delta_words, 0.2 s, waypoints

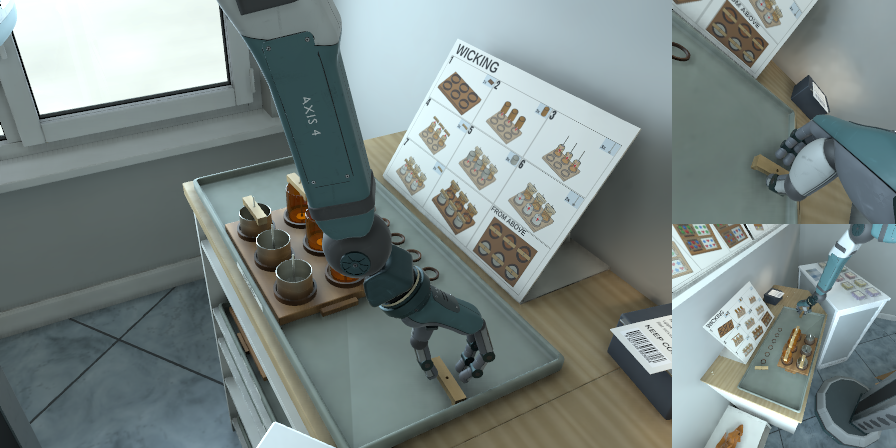R 142 594 507, 4 99 -12, 100 -3 8, 24, tips 15 27 124, 21 66 125, 4 67 125. Camera 627, 0 58 81, 100 0 0

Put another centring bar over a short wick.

R left 1 down 7 tipaway 0 open 1t500500500i500500500m500500500
